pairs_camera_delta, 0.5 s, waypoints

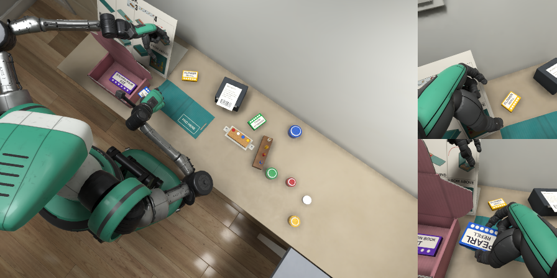R -254 -180 1088, -35 -17 92, 73 -67 15, 29, tips 15 15 124, 15 75 125, 6 45 63, -10 43 56, -22 42 51. L -195 -370 1041, 38 47 80, -60 78 -17, 50, tips 15 -2 124, 15 -91 125, 6 -43 74, -10 -40 66, -22 -39 59. Base. Camera 1162, 0 -23 -97

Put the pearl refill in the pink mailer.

R: position x=-184 y=-96 z=+39 rotation rx=+0.2 ry=-2.5 rz=-8.9 grip=-15 thumb thumb_x=+1 thumb_y=+13 thumb_z=-2 index index_x=+1 index_y=-13 index_z=-2 middle middle_x=+0 middle_y=+0 middle_z=+0 ring ring_x=+0 ring_y=+0 ring_z=+0 little little_x=+0 little_y=+0 little_z=+0 | L: position x=+0 y=+0 z=+0 grip=-1 thumb thumb_x=+0 thumb_y=-1 thumb_z=+0 index index_x=+0 index_y=+0 index_z=+0 middle middle_x=+0 middle_y=+0 middle_z=+0 ring ring_x=+0 ring_y=+0 ring_z=+0 little little_x=+0 little_y=+0 little_z=-1 | base forward=+0 left=+0 turn_left=+0.0
